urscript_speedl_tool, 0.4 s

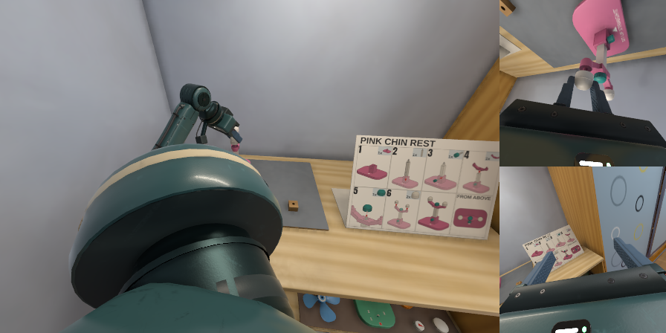R 455 146 -150, 61 7 79, 79 3 -61, 110. L -53 303 586, 42 79 46, -74 0 67, 31. Base. Head 68 36. Camera 527, 0 59 81, 100 0 0

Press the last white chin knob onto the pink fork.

speedl(in_tool([0.000, 0.000, 0.000, 0.00, 0.00, 0.00]), a=5) # right
rq_move(0) # right
speedl(in_tool([0.008, 0.001, 0.010, 0.00, 0.00, 0.00]), a=5) # left
rq_move(255) # left
set_base([0.000, 0.000, 0.000])
set_head([0.00, 0.00])
